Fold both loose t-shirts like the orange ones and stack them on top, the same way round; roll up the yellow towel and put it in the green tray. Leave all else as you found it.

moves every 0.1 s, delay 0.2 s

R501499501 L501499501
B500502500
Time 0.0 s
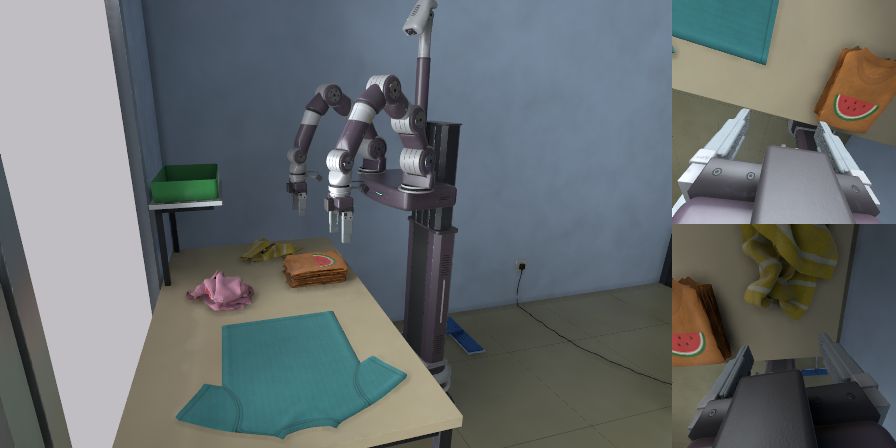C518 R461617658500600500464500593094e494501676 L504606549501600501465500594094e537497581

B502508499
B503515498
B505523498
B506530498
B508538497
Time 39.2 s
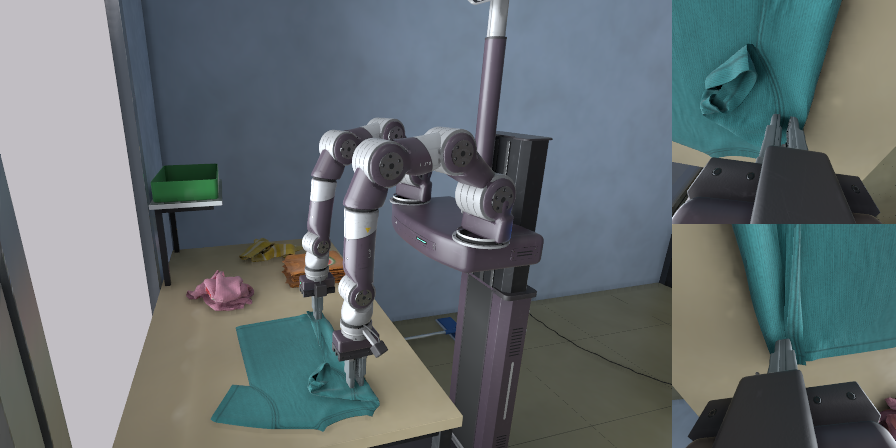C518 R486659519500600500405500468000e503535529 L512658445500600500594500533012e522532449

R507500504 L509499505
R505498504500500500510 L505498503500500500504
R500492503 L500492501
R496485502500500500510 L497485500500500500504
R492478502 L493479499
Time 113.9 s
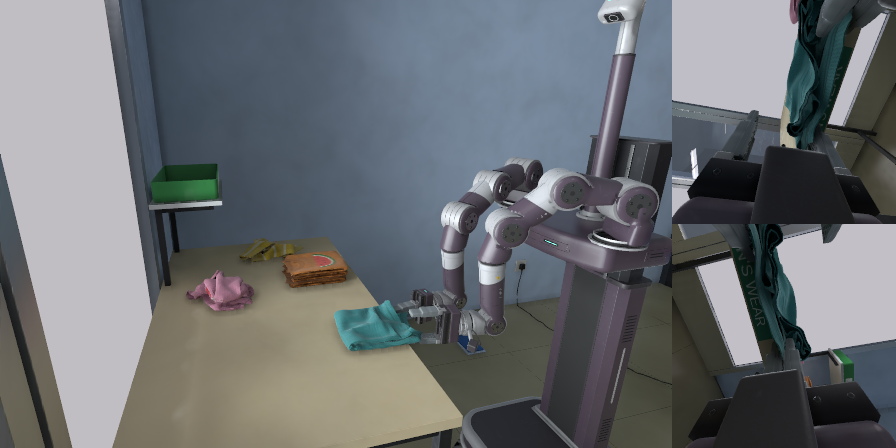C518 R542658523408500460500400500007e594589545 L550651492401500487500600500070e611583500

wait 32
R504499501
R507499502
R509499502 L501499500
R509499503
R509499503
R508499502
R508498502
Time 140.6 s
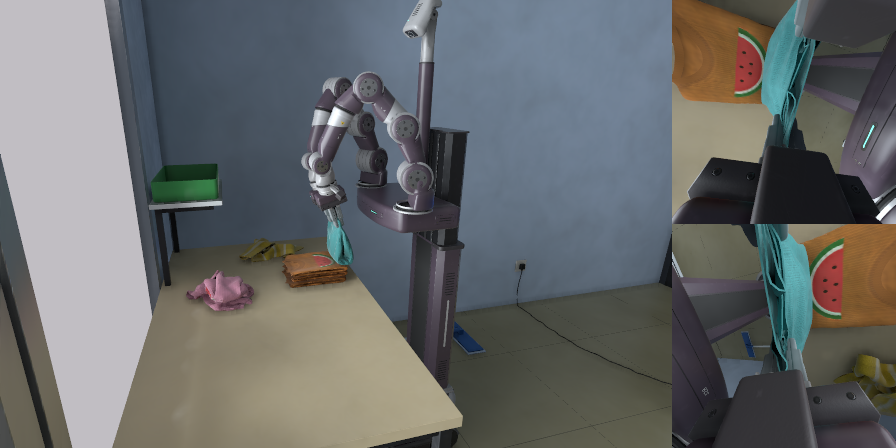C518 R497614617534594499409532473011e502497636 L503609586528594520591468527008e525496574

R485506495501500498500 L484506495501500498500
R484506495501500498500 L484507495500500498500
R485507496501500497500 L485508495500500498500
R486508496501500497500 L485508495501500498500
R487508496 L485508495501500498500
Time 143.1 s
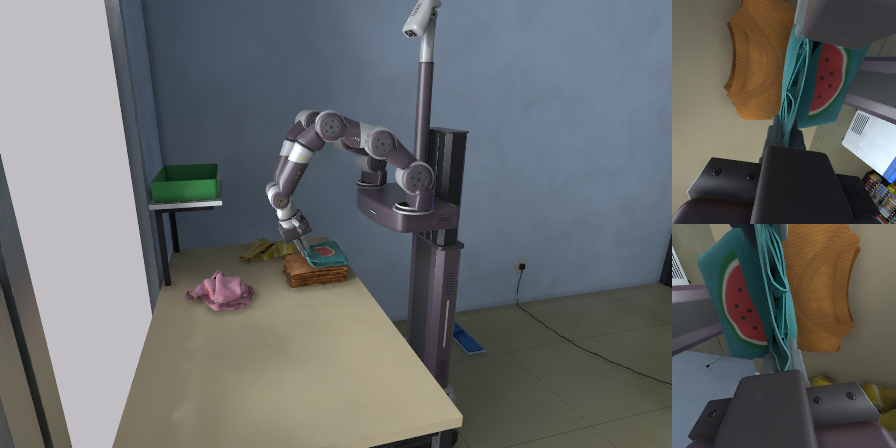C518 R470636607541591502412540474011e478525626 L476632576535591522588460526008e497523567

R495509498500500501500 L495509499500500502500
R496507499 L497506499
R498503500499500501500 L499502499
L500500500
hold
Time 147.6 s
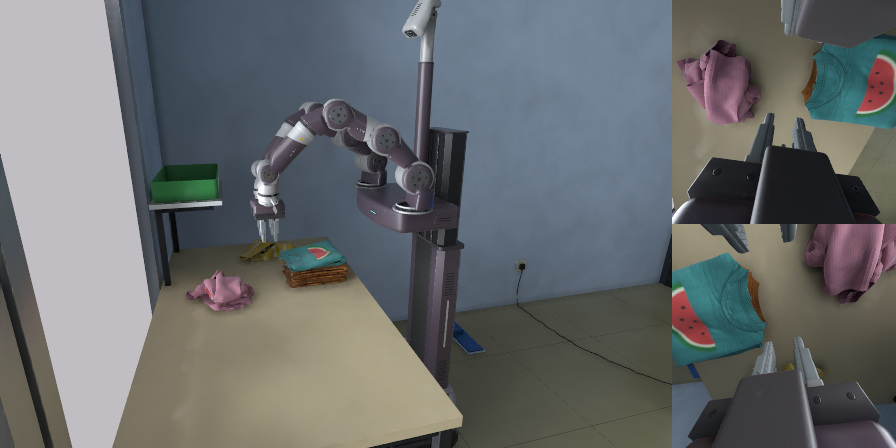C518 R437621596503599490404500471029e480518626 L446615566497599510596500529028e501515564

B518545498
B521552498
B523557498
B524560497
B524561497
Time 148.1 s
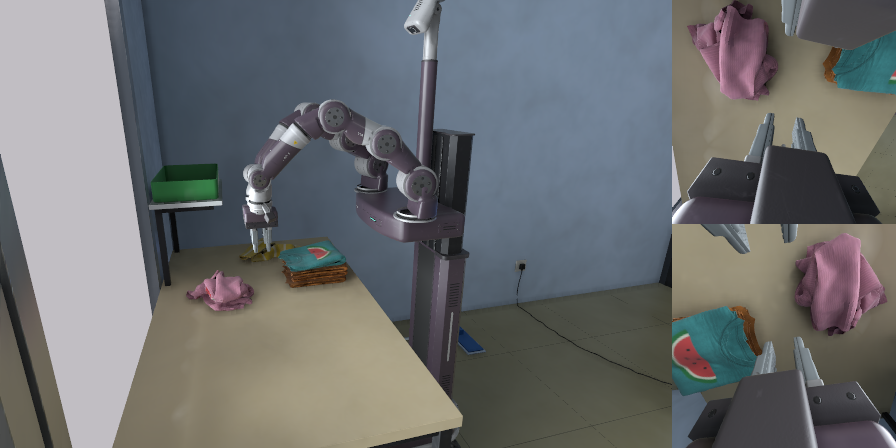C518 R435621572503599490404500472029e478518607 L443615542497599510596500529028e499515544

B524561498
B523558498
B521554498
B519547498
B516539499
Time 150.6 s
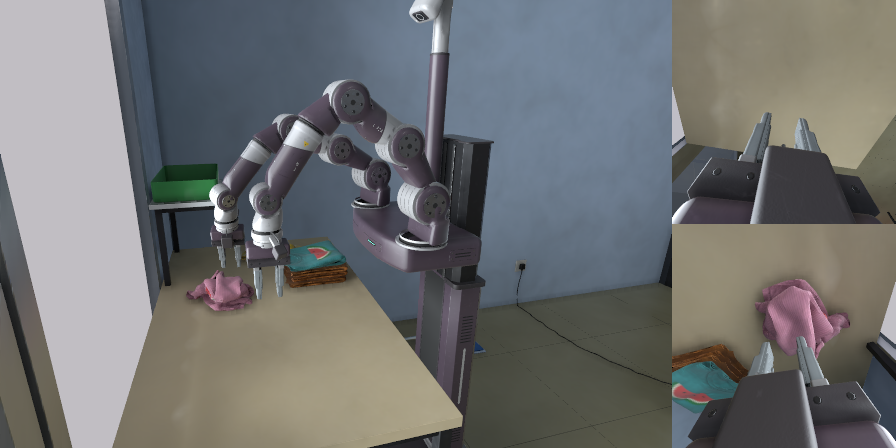C518 R417628546497598520401500485036e467525555 L463613464499600501596501526036e506504479

R489509519504501507500 L527499476
R489509518504500507500 L528500476499500499500
R489510518503500507500 L528499476
R489511518503500507500 L528499477
R489511518504500507500 L528499476
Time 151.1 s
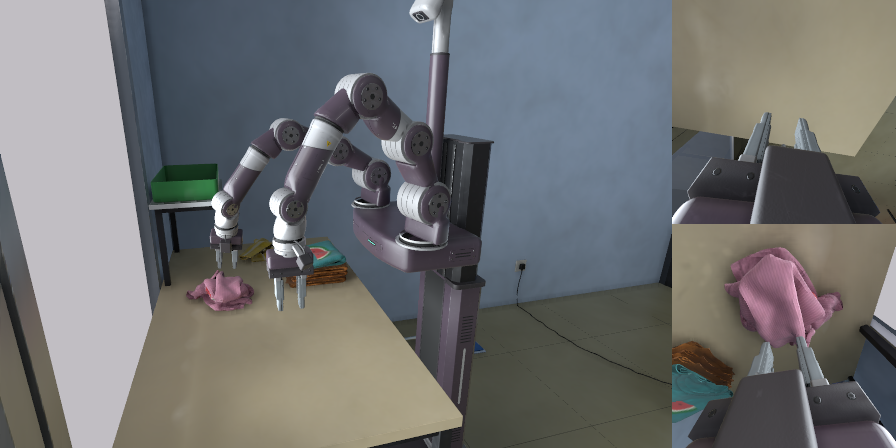C518 R411634556486595528402490486036e464528558 L477614451499600501596500526036e514501472

R489511517504500507500 L529500476
R490511515503500507500 L528499477
R494506509502500504500 L518499486
hold
hold
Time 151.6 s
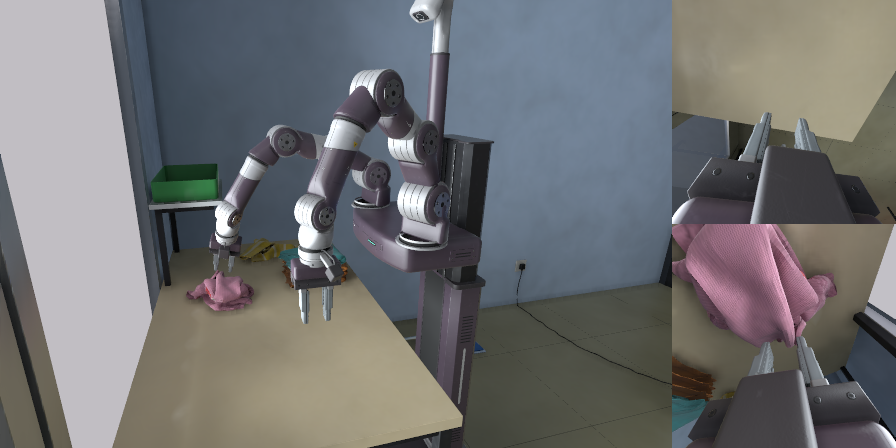C518 R405640565476591534403480485036e461533560 L491613438499600501596501527036e521500466

hold
R501499501
hold
R501499502
hold
hold
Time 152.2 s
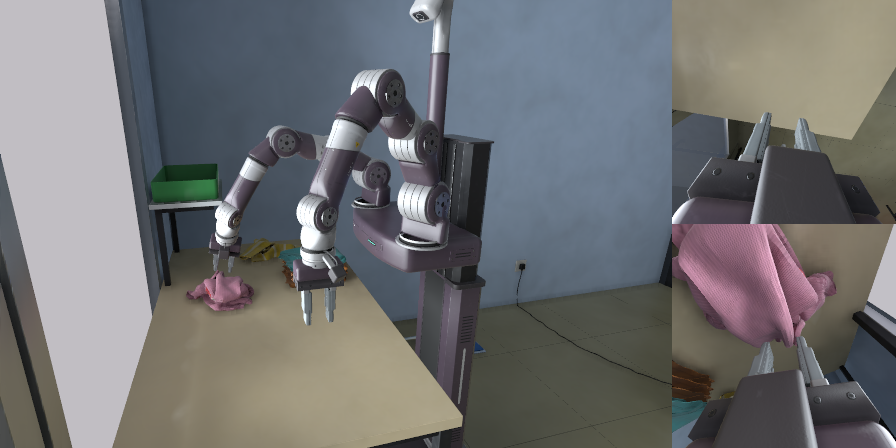C518 R405640565476591534403480485036e461534560 L491614438500600500596500526036e522500465

hold
R497509506
R494519511
R493523512
R494520511
R496514508500500501500
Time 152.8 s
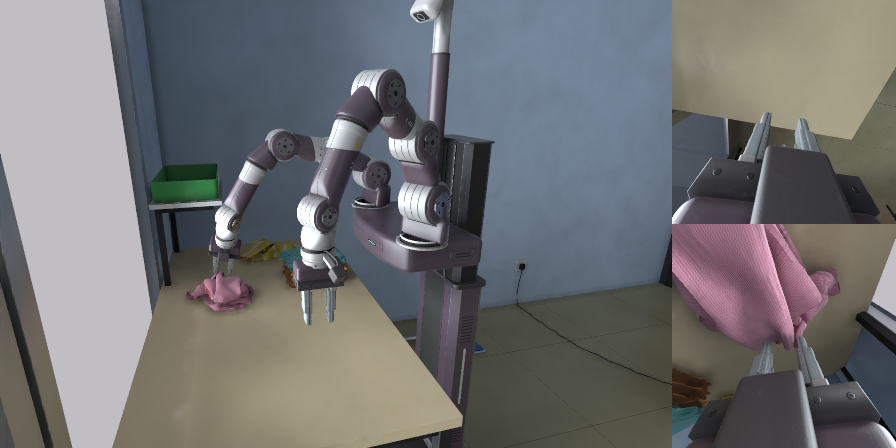C518 R404644567476591534403480485036e459538561 L491614438500600500596500526036e522500465

R497508505
R499503503
hold
hold
R501500500500500500492
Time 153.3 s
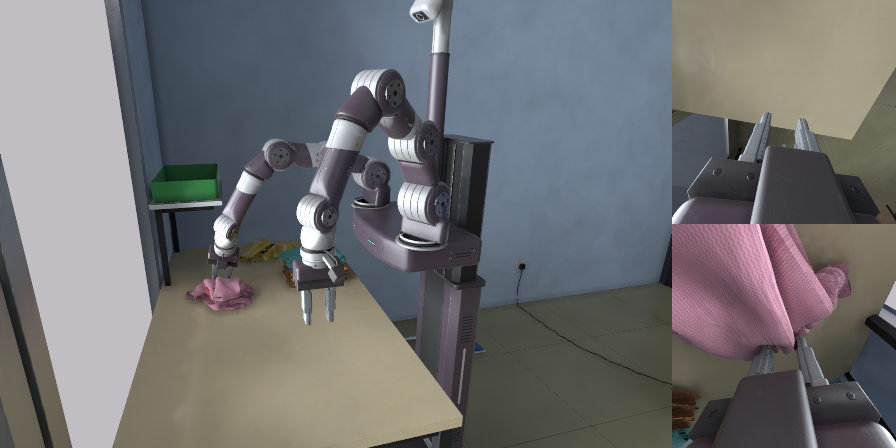C518 R401651571475591534403479485036e457544563 L491614438500600500596500526036e522500465

hold
R501499501
hold
hold
hold
hold
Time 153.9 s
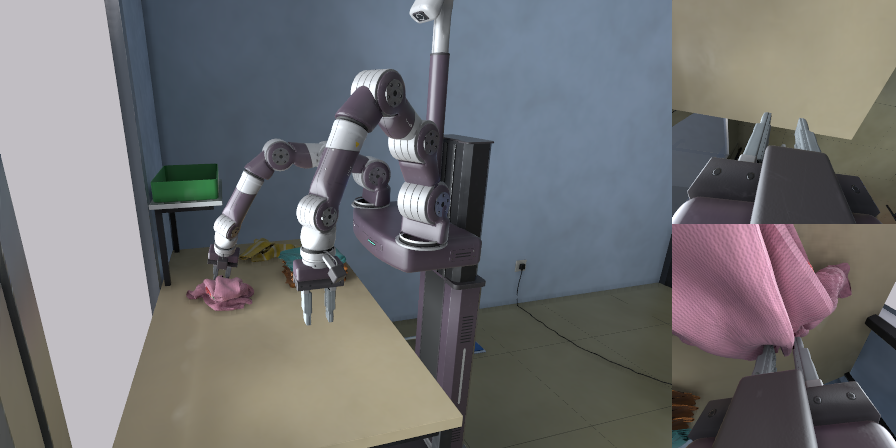C518 R401651571475591534403479485028e457544563 L491614438500600500596500526036e522500465

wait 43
R501499501500500500490
hold
hold
hold
R501499500500500500492
hold
hold
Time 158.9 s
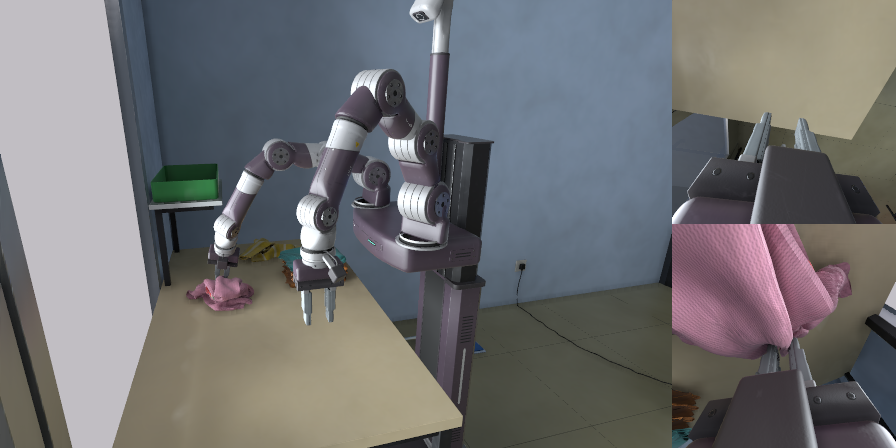C518 R401651571476591534403480485009e457544563 L491614438500600500596500526036e522500465

R501500501500500500495
R501500501500500500495
hold
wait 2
R500499501500500501490
hold
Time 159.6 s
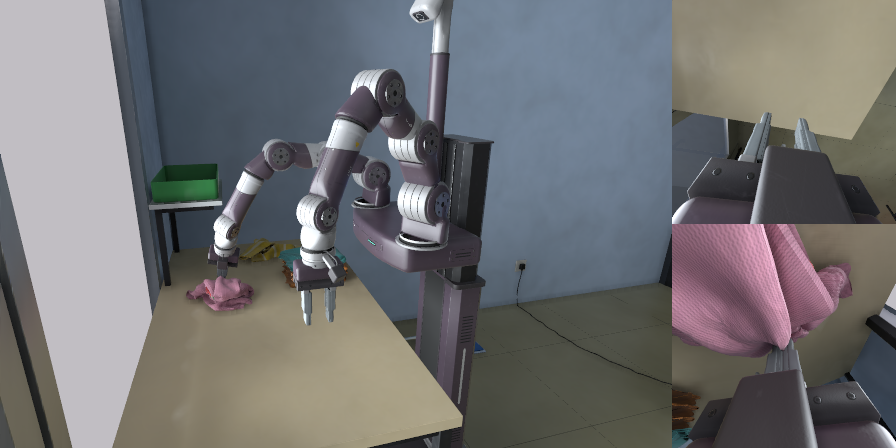C518 R401651571476591535403480485004e457544563 L491614438500600500596500526036e522500465

hold
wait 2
R502498500
R503493498
R504486495
R507478490
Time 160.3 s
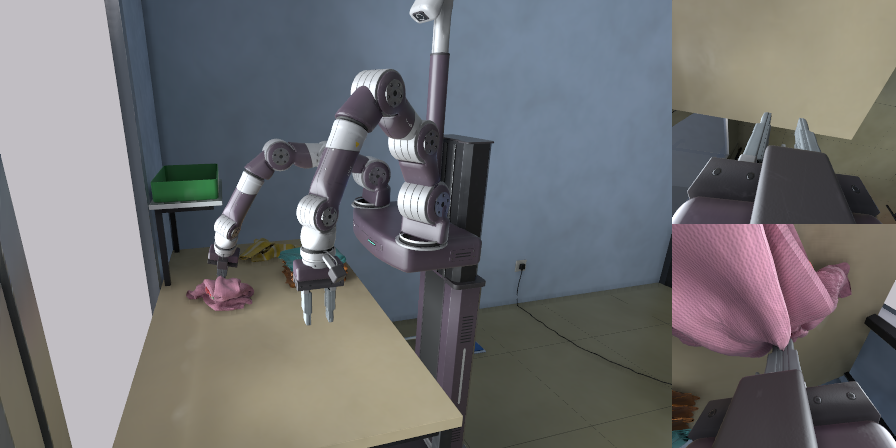C518 R401651571475590535403479485003e457543562 L491614438500600500596500526036e522500465

R510472487
R512468485
R512468485499500499500
R512471484497500499500
R512474484495499500500
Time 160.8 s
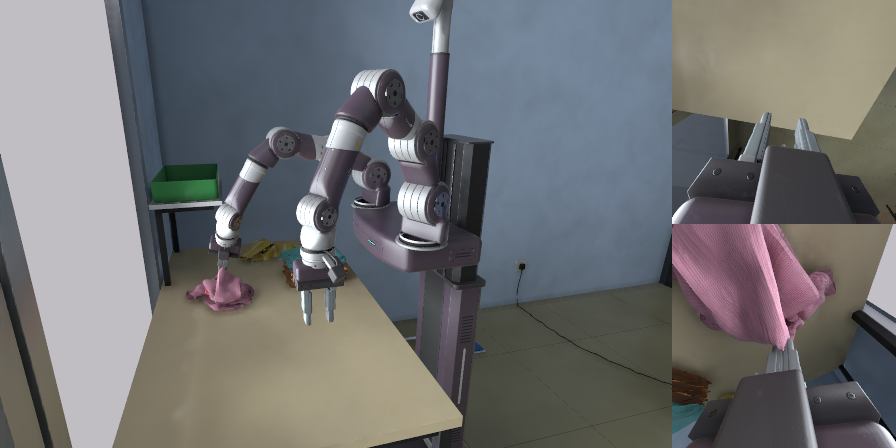C518 R405639565474590534404478485003e461533560 L491614438500600500596500526036e522500465

R513474483494499501500
R514474483493499501500
R515474483493499501500
R516475482493499501500
R517475482494499500500
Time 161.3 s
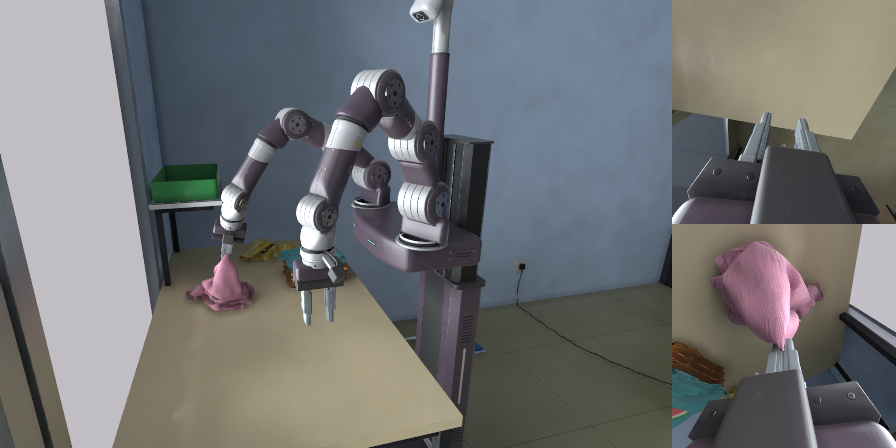C518 R412623554472593525404475485003e472517559 L491614438500600500596500526036e522500465

R517475481494498500500
R517475481493498501500
R516476481493499501500
R516476480493499501500
R516476479493498501500
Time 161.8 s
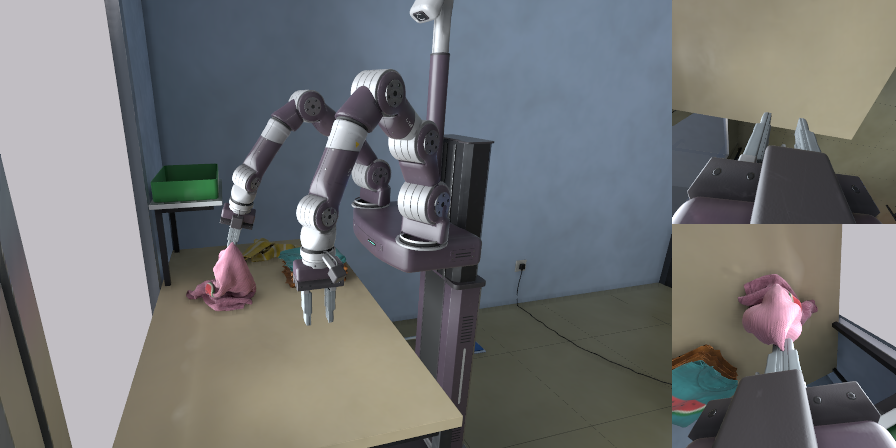C518 R420610544469594513405471486003e483505559 L491614438500600500596500526036e522500465

R516476479495497502500
R515476479496497503500
R515477479496497503500
R515477478496496503500
R515477478497496504500
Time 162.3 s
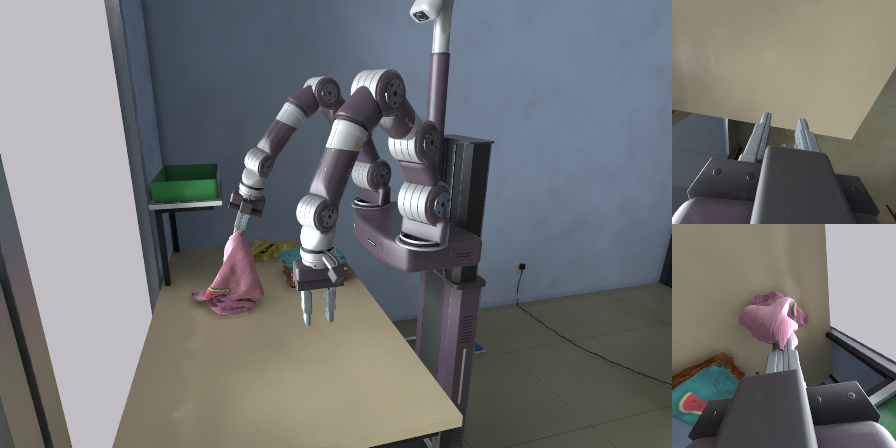C518 R427599533465594504407466485003e491499560 L491614438500600500596500526036e522500465

R514477478497497504500
R515478477496497504500
R515478476496496504500
R515478476497496504500
R515479476497496504500
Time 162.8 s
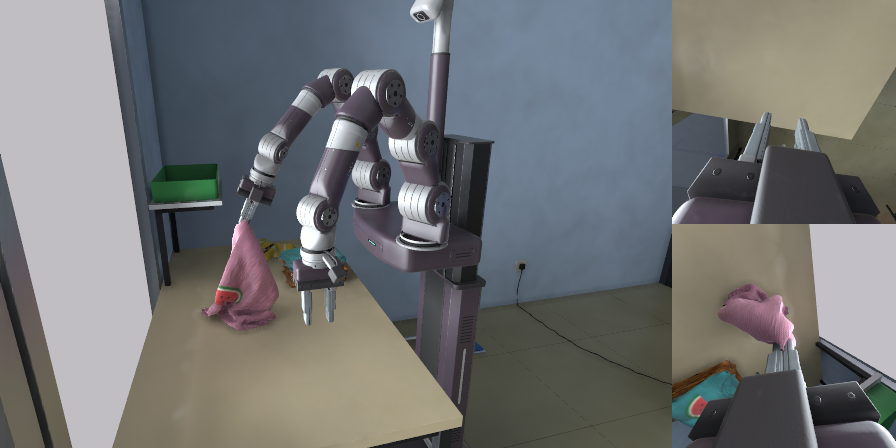C518 R436586519458590495412458481003e503493560 L491614438500600500596500526036e522500465

R515479475496496504500
R514480477496496504500
R509487487
R503495496
hold
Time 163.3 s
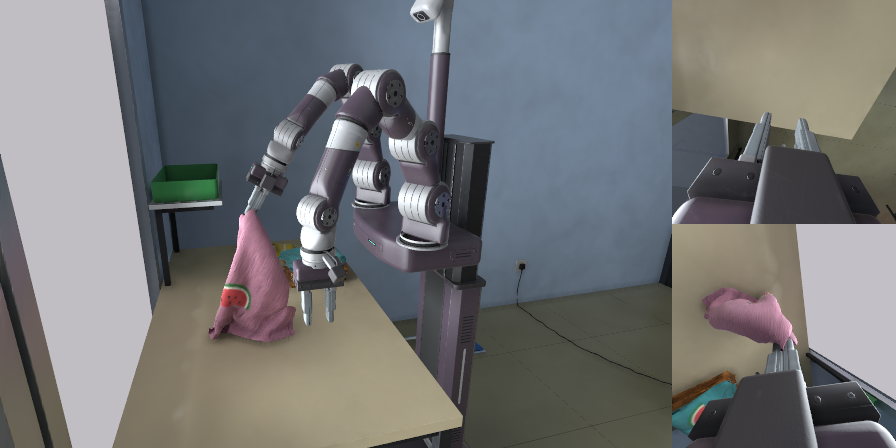C518 R443576507452587488416451477003e509491560 L491614438500600500596500526036e522500465

hold
hold
hold
hold
hold
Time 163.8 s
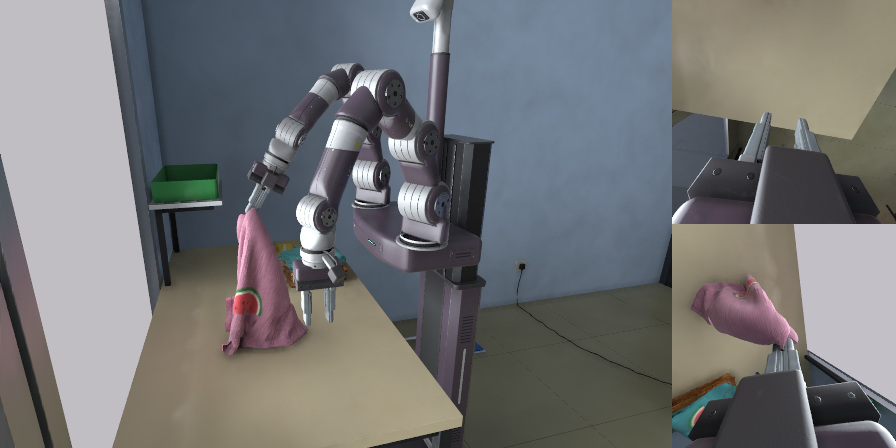C518 R443575506452587487416450477003e509491560 L491614438500600500596500526036e522500465

hold
hold
hold
hold
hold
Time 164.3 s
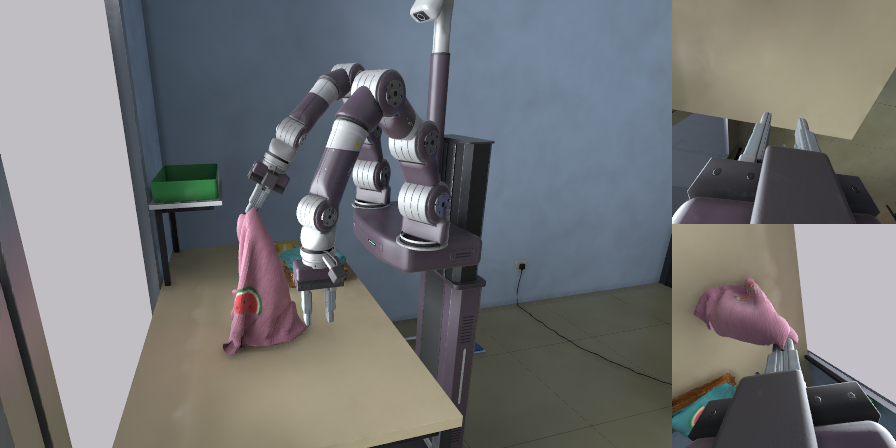C518 R443575506452587487416450477003e509491560 L491614438500600500596500526036e522500465

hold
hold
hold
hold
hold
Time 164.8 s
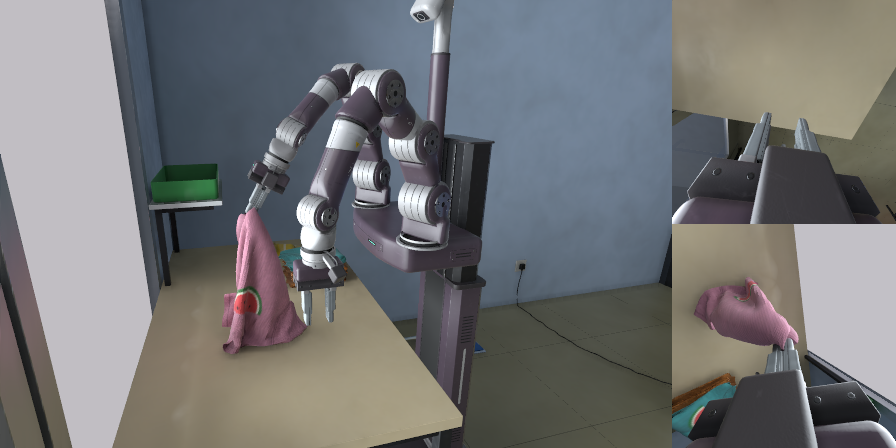C518 R443575506452587487416450477003e509491560 L491614438500600500596500526036e522500465

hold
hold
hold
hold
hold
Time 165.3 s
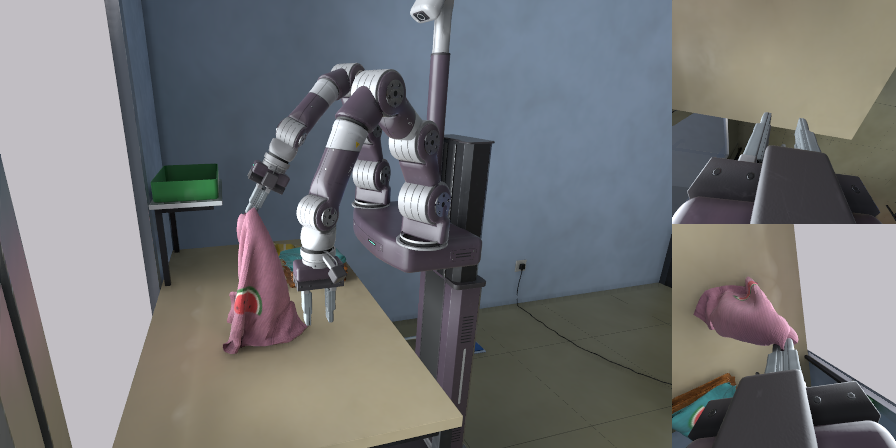C518 R443575506452587487416450477003e509491560 L491614438500600500596500526036e522500465

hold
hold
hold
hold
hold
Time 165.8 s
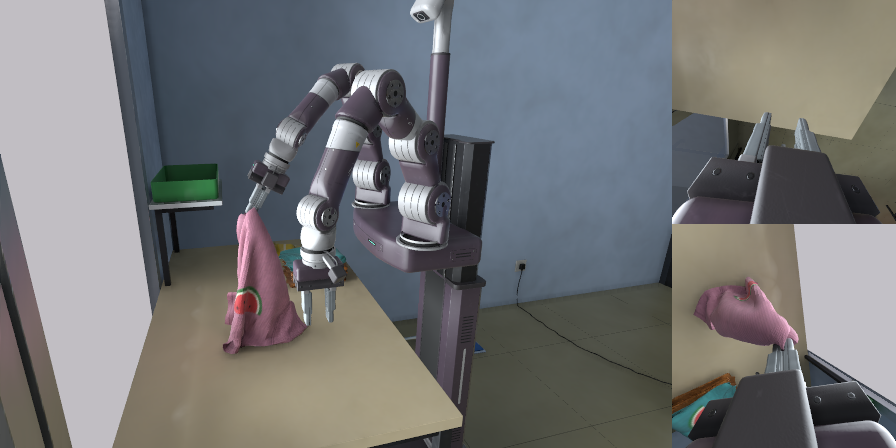C518 R443575506452587487416450477003e509491560 L491614438500600500596500526036e522500465

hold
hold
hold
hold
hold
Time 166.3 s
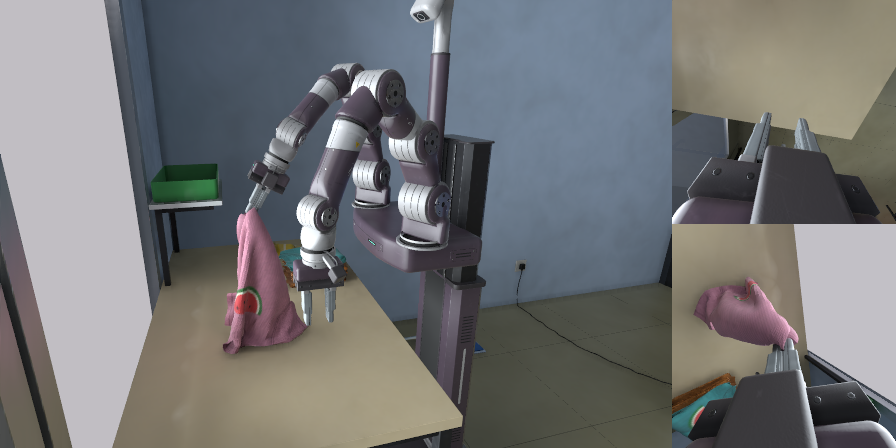C518 R443575506452587487416450477003e509491560 L491614438500600500596500526036e522500465

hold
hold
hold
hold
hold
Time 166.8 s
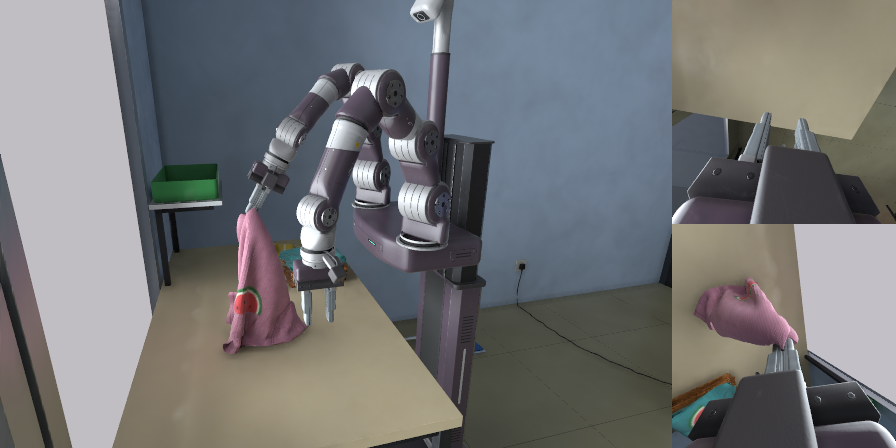C518 R443575506452587487416450477003e509491560 L491614438500600500596500526036e522500465

R501498502 L501498501
R501495502e500494499 L501495501e499495499
R501489501e499489499 L501489501e499490499
R501484501e499484499 L501483501e499484499
R501479502e500480500 L501479502e499480500
R501474502e500476500 L500474502e500476501
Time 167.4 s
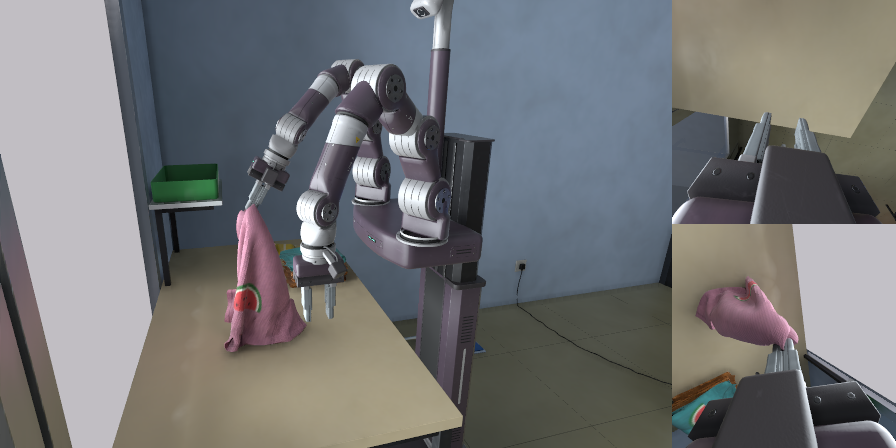C518 R443572506452587487416450477003e509488560 L491611438500600500596500526036e522498465

R501470501e501475501 L500470501e502474502
R500471501e501476501 L501472501e502475501
R501475502e500478500 L501475501e500477500
R501477502e500478500 L500476501e500478500
R501478501e500478499 L500477501e500479500
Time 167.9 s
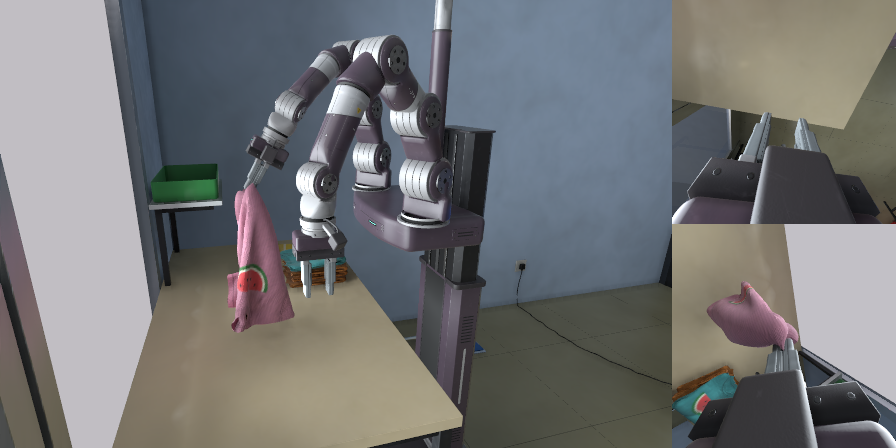C518 R443558506452587487416450477003e510476560 L492597438500600500596500526036e522485466

R501478501e499478499 L501478501e499478500
R501478502e500478500 L501478502e499478499
R500476502e500478500 L501476502e500477500
R500476502e500478500 L501476501e500478500
R501476502e500478500 L501477501e500478500
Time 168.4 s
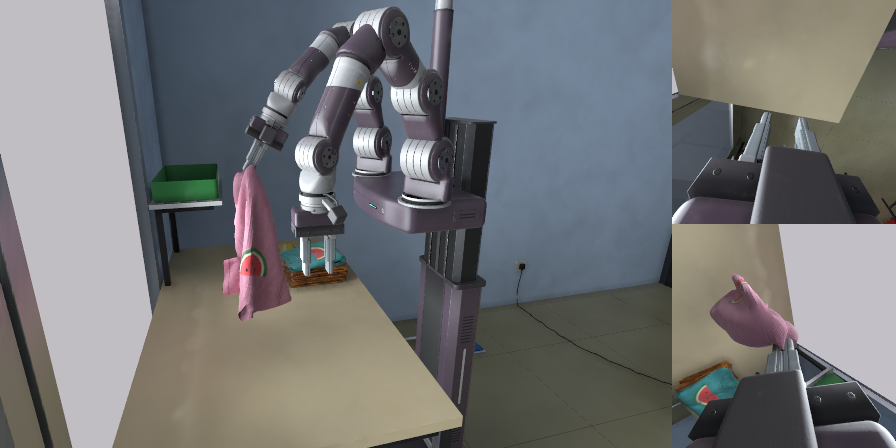C518 R443546506452587487416450477003e510464560 L491585438500600500596500526036e522473466

R501478501e500478500 L501478501e499479500
R501478501e500478499 L500477501e499478500
R501478501e500478499 L501478501e499478500
R501479502e500478499 L501479502e499479499
R501482502e499479498 L501482502e497480498
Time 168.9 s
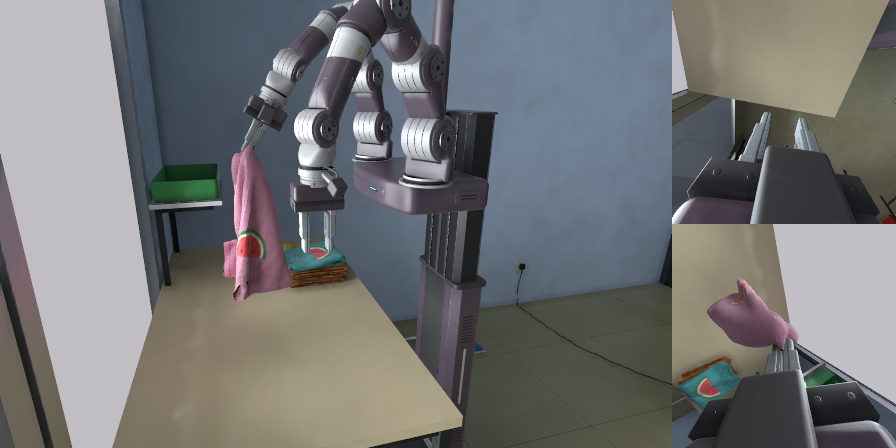C518 R443533505452587487416450477003e510449560 L491571438500600500596500526036e522458465

R501487502e499484498 L501487502e497486498
R501493501 L501493501e499494499
hold
hold
hold
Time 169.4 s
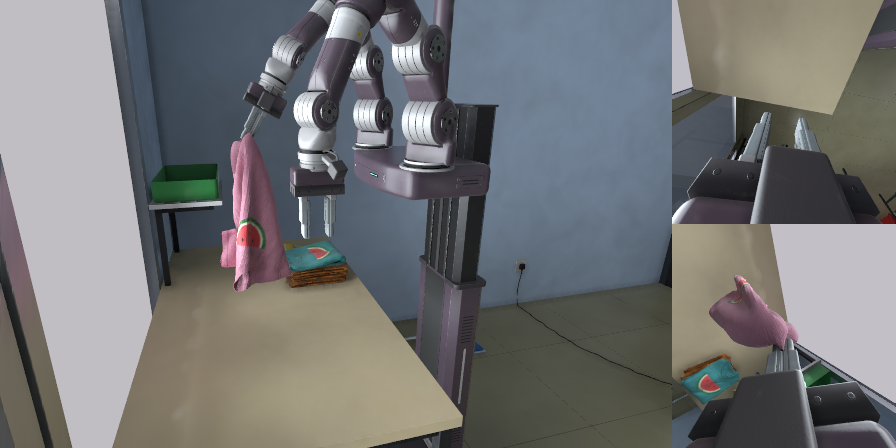C518 R443528506452587487416450477003e509443560 L491566438500600500596500526036e522452465

hold
hold
L503498506503496503500
L506498510507493507503
L508498511508492509500
